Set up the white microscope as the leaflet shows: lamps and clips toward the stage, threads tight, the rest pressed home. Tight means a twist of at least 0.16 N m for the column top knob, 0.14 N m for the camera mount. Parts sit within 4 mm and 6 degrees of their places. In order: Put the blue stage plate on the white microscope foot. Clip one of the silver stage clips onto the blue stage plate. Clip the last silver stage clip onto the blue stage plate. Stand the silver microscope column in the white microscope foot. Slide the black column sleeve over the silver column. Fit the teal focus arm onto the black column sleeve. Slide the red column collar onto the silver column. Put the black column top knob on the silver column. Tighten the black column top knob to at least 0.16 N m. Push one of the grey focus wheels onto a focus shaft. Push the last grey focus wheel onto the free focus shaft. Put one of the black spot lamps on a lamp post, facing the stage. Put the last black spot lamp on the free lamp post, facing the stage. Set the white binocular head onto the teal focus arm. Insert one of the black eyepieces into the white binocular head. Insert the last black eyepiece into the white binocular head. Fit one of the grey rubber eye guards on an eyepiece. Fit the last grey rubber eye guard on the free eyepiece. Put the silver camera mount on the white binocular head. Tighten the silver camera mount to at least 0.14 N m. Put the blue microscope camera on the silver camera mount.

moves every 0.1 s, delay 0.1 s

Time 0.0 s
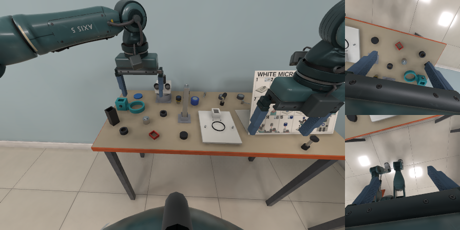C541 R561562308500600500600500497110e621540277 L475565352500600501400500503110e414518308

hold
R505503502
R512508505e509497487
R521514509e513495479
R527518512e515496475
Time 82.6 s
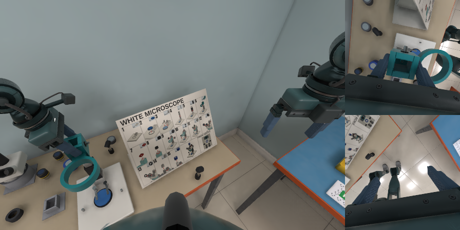C541 R576573314500600500600500497110e627539264 L424591320523596513548501412056e366552254

L500516499
L500518499
L500518499
L500518499
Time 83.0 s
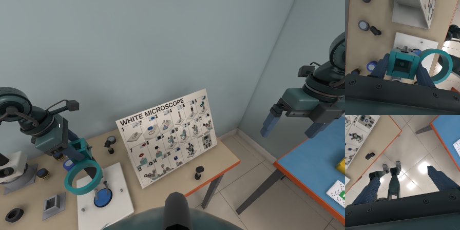C541 R576573314500600500600500497110e627539264 L424598320523596513548501412056e366553253

L500515499
L500510499
L500506499
L500505499
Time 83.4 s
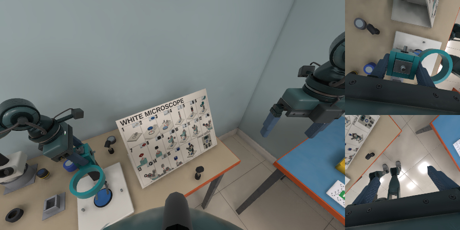C541 R576573314500600500600500497110e627539264 L424605320523596513548501412056e367554253

L500504499
L500503499
L500502499
hold
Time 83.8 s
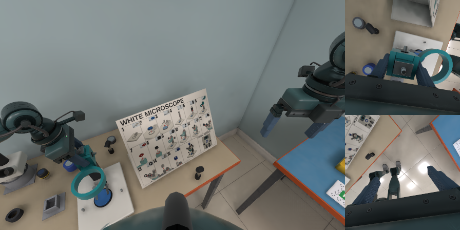C541 R576573314500600500600500497110e627539265 L424607321523597513548501412056e367555253

hold
L500501499
L500501499500500500514
L500501499500500500513
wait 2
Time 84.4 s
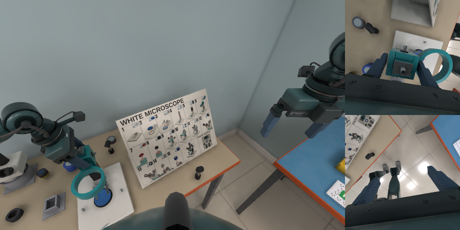C541 R576573314500600500600500497110e627539265 L424607320522597513548501412069e367555253

L500498500
L498490499
L495480497
L492471493499499500503
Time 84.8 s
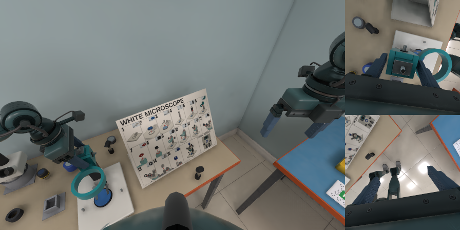C541 R576573314500600500600500497110e627539265 L424606320523597513548501412069e366554253

L487466487499497500496
L479469476497493501500
L473478466496489502494e499427459
L471498461496487503500
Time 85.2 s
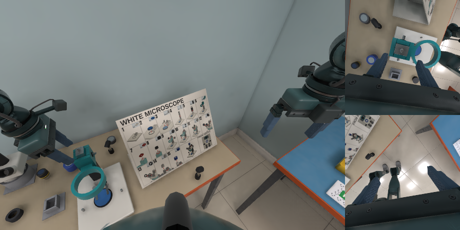C541 R576573314500600500600500497110e627539264 L418592314521597512552499415065e364539245

L469516459496486503500
L470528459496486502500
L470532461496487502500
L470533461496487503500
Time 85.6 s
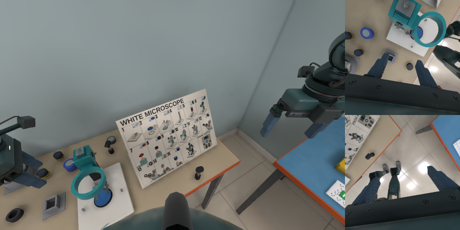C541 R576573314500600500600500497110e627539265 L407595299516598510567497425063e368513229

L471533461496487504500
L472533461497487504500
L471533461497487503500
L471533461496487503500
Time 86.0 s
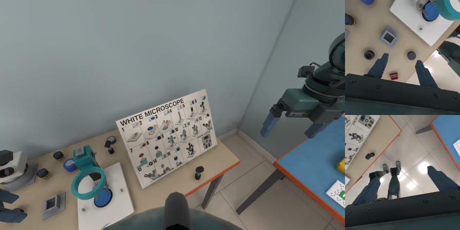C541 R576573314500600500600500497110e627539265 L393612281509599508581497442063e373505225

L471533461496487503500
L472533461496487503500
L472532461496487503500
L473530463497487504500
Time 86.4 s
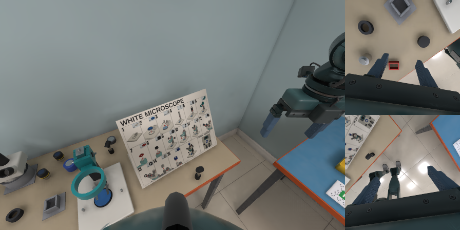C541 R576573314500600500600500497110e627539265 L381626264504600504591497459063e372505227

L476528468497489503500
L485525479498493502500
L492521489
L497512497500499501500
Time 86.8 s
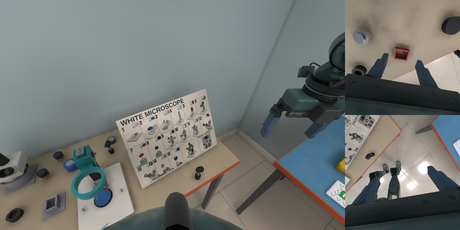C541 R576573314500600500600500497110e627539265 L371639251501600500597499474063e369512229

L499504499
L500500500
hold
L500501501500500500497
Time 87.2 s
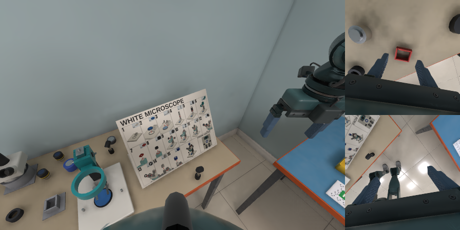C541 R576573314500600500600500497110e627539265 L370642250500600500597500475063e368515229

L501509501500499500500
L501517501500498500495
L501520501
L500517500
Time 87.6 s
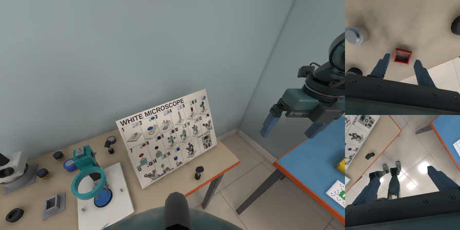C541 R576573314500600500600500497110e627539265 L371645251500600500597500477056e367518230

L500510500
hold
hold
L500499500500500500460
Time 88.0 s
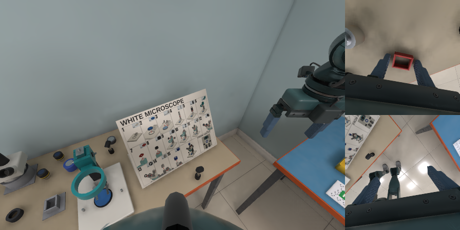C541 R576573314500600500600500497110e627539265 L371650251500600500597500477056e365523231

L500500500500500500460
L500500500500500500460
L500500500500500500460
L500500500500500500490
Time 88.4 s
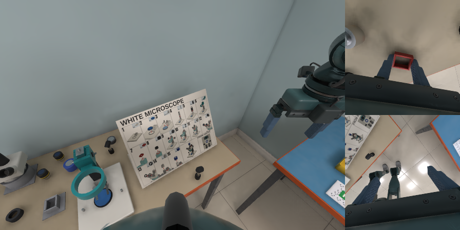C541 R576573314500600500600500497110e627539265 L371650251500600500597500477040e365523231

L500500500500500500490
L500500500500500500490
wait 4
L501488501
L503476503500501500500
L510468513500505500500
L519466525500509500500
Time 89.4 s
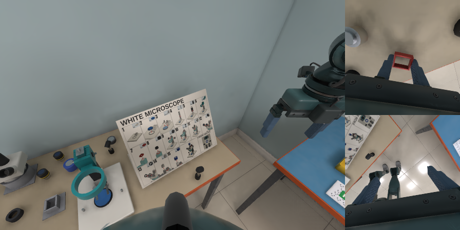C541 R576573314500600500600500497110e627539265 L371645251500600500597500476040e367518230

L525464533499512500500
L528463538500513499500
L530463539500514499500e504493495
L530463540500514500500
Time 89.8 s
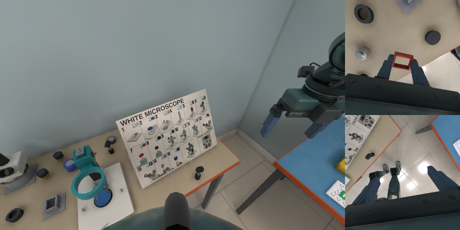C541 R576573314500600500600500497110e627539265 L381630264500600500592500461040e370510228

L529463540500514500500
L530463541500514499500
L531463541500514499500
L531463541500514499500
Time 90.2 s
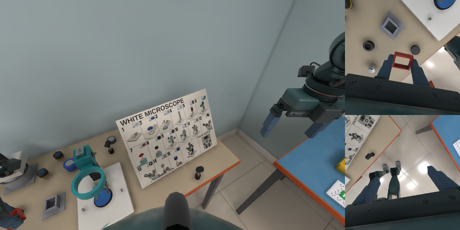C541 R576573314500600500600500497110e627539265 L394613281499600500582500442040e369511228

L530463541501514500500
L530463541501514500500
L530464541500514499500
L529467541500513499500e501579557
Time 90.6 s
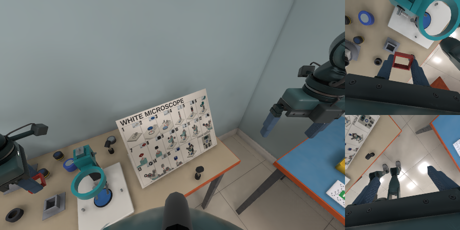C541 R576573314500600500600500497110e627539265 L406597297499600501568501426040e365525237

L530477541500512499500e515573567
L531487542500512500500e523552567
L525500532500509501500e520527548
L516509520501506501500e511509524
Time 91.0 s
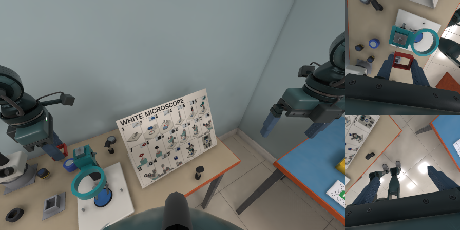C541 R576573314500600500600500497110e627539265 L417587312501600500554500416040e369554262

L507509509e504502508
Le501499502
L501501501
hold
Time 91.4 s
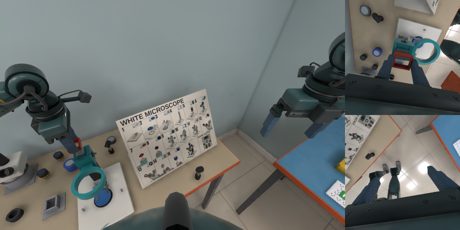C541 R576573314500600500600500497110e627539265 L423589319500600501548501412040e372556269

hold
L500502500
L500504501
L500506501
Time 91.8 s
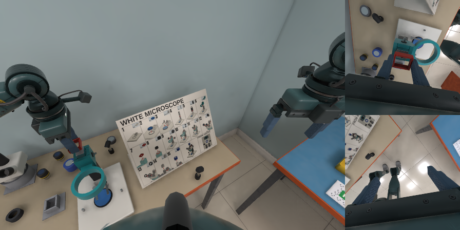C541 R576573314500600500600500497110e627539265 L423589320500600501548501412040e372556269

L500506501499500500500
L500506500
L500506500
L500506500
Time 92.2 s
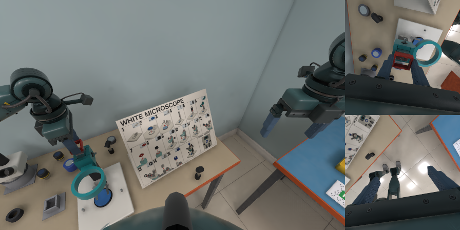C541 R576573314500600500600500497110e627539265 L423591320500600500548500412040e372557269

L500506501
L500506501
L501505500
L501505500
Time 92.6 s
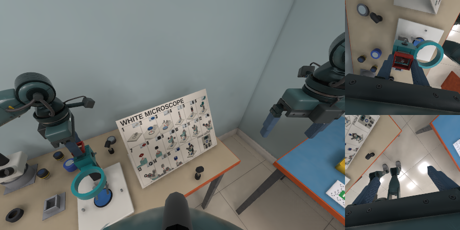C541 R576573314500600500600500497110e627539265 L423594320500600500548500412040e372558268

L500506500
L500507500
L500509500
L500507500
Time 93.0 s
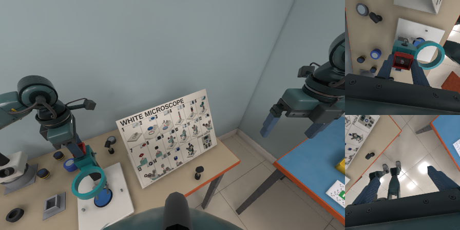C541 R576573314500600500600500497110e627539265 L423596320499600500548501412040e372558268

L500505500
L500505500
hold
hold
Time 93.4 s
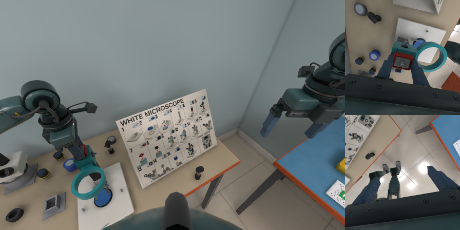C541 R576573314500600500600500497110e627539265 L423599320500600500548500412040e372559267

hold
L500501500499501500514
hold
L500500500500500500500
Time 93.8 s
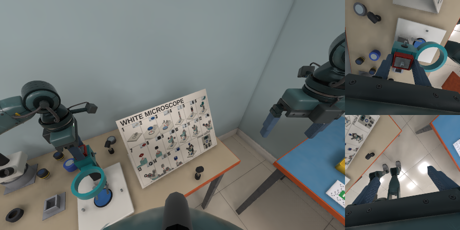C541 R576573314500600500600500497110e627539265 L423599320500600500547500412050e372559267

hold
L500498500
L500490500
L500480498500500500505
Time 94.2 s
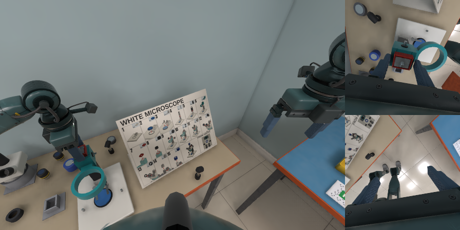C541 R576573314500600500600500497110e627539265 L423599320499600500548500412054e372559267

L496471489500498500500
L491471478500497500503
L486491467500496500500
L484516461500495500500
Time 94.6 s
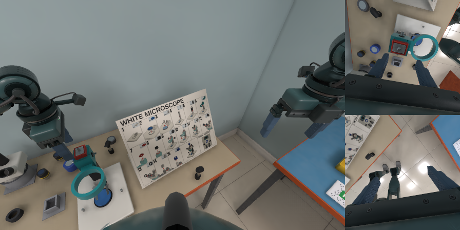C541 R576573314500600500600500497110e627539265 L421588314500600501550501414062e370554265

L483533461500494500500
L484539463499494500500
L485541464499495499500
L486542464500495499500
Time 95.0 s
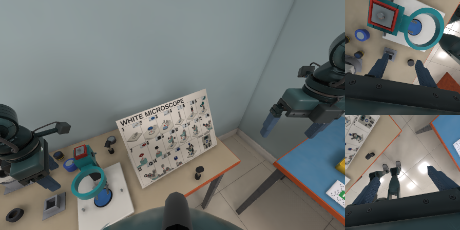C541 R576573314500600500600500497110e627539265 L414602297499600500557500418062e364539245

L485542464500495500500
L485541464500495500500
L485541465500495500500e503488493
L486541465500495500500
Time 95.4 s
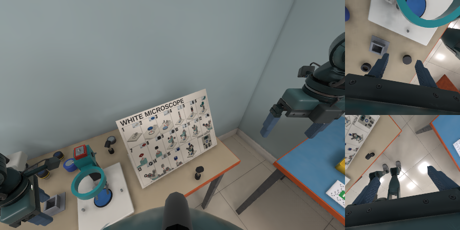C541 R576573314500600500600500497110e627539265 L408620282500600499563500423062e365525236

L487538467500495500500
L488535470500496500500
L492530480500497500500
L496523490
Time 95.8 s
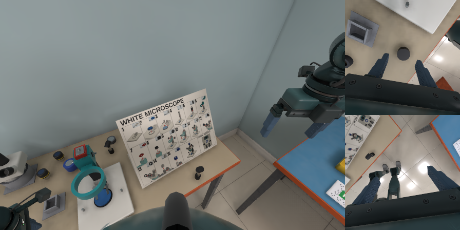C541 R576573314500600500600500497110e627539265 L403634270500600499568500427062e365524236

L499513497
hold
hold
hold
hold
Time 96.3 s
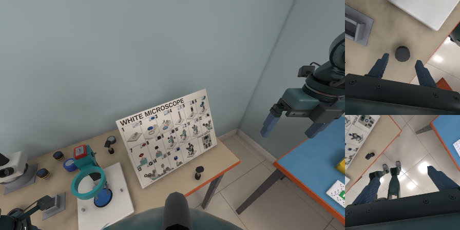C541 R576573314500600500600500497110e627539265 L402641268500600499569500428062e364528238

L500510501500500500503
L501519502500500500492
L501522501
L500518500
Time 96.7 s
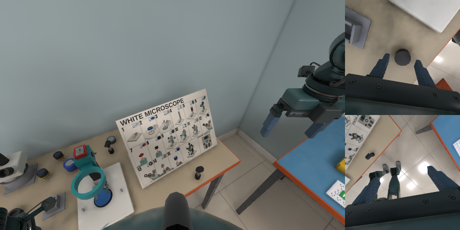C541 R576573314500600500600500497110e627539265 L402646268500600499569499428054e364532239

L500511500
hold
hold
L500499500500500500460
L500499500500500500460
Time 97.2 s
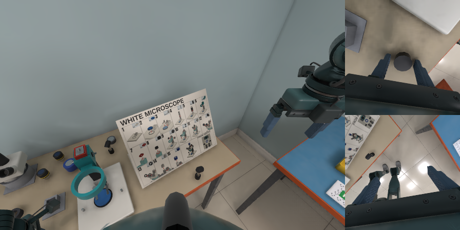C541 R576573314500600500600500497110e627539265 L402650268500600499569499428054e364537240

L500500500501500500460
L500500500501500500460
L500500499500500500490
L500500500500500500490
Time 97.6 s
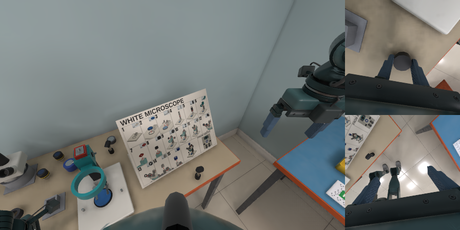C541 R576573314500600500600500497110e627539265 L402650268500600500569500428039e364536240

L500500500500500500490
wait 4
L500490501
L500477502500498500500
L498465509500491500500
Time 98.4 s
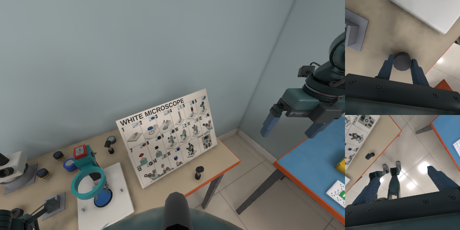C541 R576573314500600500600500497110e627539265 L402647268500600500569500428039e364535240

L497457516500483500500
L495451523499476500500
L494448526500472500500
L494448528500470500500e506482482
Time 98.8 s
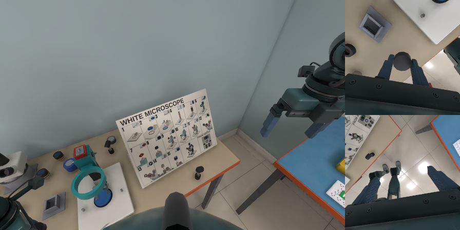C541 R576573314500600500600500497110e627539265 L401631274500600500583500445039e365522235

L496448529500469500500
L501450533500468499500
L507453536500467499500
L515459539499467500500
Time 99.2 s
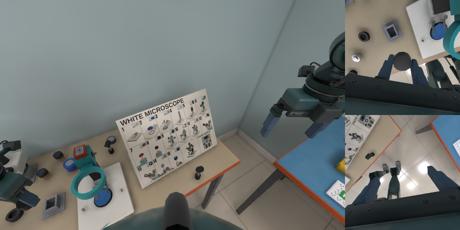C541 R576573314500600500600500497110e627539265 L400606289501600500600499493039e367517229

L523465542499467500500
L531473543500467500500
L535479543500468500500
L536482542500471500500e515567567
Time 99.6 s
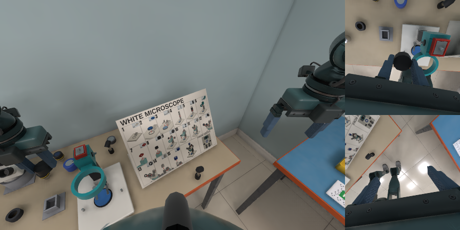C541 R576573314500600500600500497110e627539265 L410592305501600500592499540039e364535243

L534486538499474500500e522543563
L525495527500482500500e518518543
L515504516500489500500e509505521
L506505507
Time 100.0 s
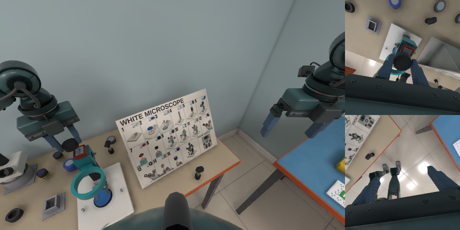C541 R576573314500600500600500497110e627539264 L422587319502600499575499567039e371555267

hold
L500501500501500500500
hold
L500500500
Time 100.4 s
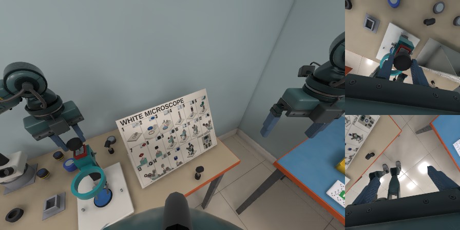C541 R576573314500600500600500497110e627539265 L423588320502600500573499569039e372555268

hold
L500502500500500501500
L500505500
L500506500500500501500
L500506500501500501500
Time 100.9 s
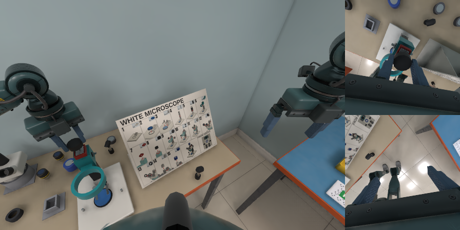C541 R576573314500600500600500497110e627539265 L423589320501600500573499569039e372555268

L500506500
L499506500
L500506500
L500506499
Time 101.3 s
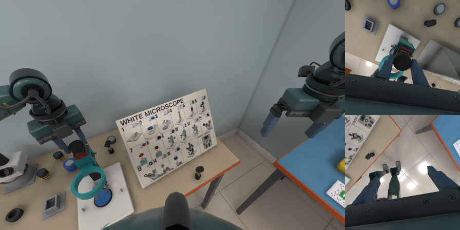C541 R576573314500600500600500497110e627539265 L423592320500600501573499569039e371556268

L500505500
hold
hold
hold
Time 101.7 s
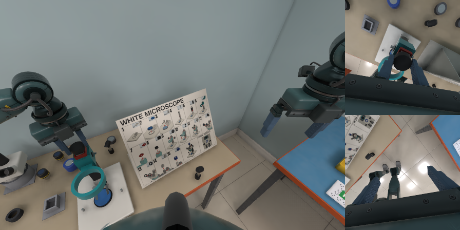C541 R576573314500600500600500497110e627539265 L423593320500600501573499569039e371556267

L500500500
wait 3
L500501500500524500505
L500502500500549500500
L500502500500559500500
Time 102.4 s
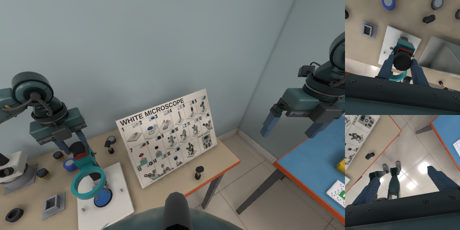C541 R576573314500600500600500497110e627539265 L423594320501600501587499550039e371556267

L500502500500560500500
L500502499500560500500
L500502499500560500500
L500502500500560500500
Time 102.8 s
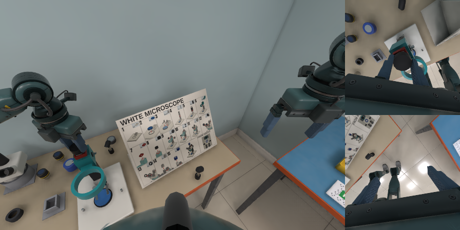C541 R576573314500600500600500497110e627539265 L423594320501600501597500476039e371555267

L500502500499561500500
L499502500500561501500
L499502500500560500500
L499502500500560500500
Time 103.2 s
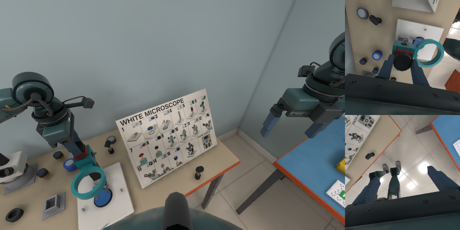C541 R576573314500600500600500497110e627539265 L423594320500600501533501406039e371555267

L499502500500560500500
L499502500500560500500
L499503500500560500500
L499503500500560501500
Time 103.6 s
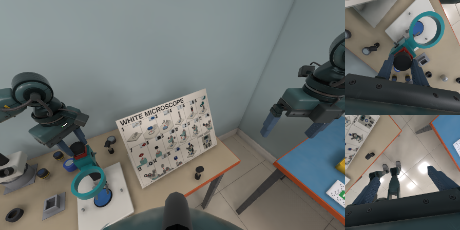C541 R576573314500600500600500497110e627539265 L423594320501600501449501414039e371554267

L499503500500560501500
L499503500499560500500
L500503500499560500500
L500503500499560500500
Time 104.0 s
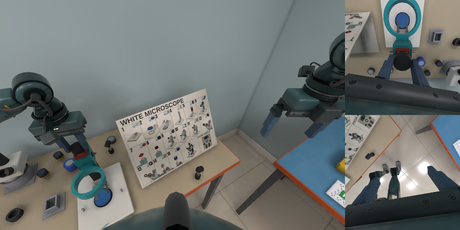C541 R576573314500600500600500497110e627539265 L423594320501600501401501485039e371554267

L500503500500556500514
L500503500500536500507
L500503500500510500500
L500500500500478500500
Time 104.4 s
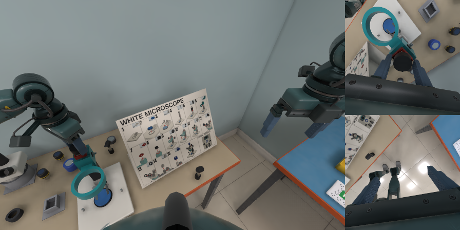C541 R576573314500600500600500497110e627539265 L423594320501600501412500547046e371554267

L500499500500454501500e500498501
L500500500500444500500
L500500500500441500500
L499500500500440500500
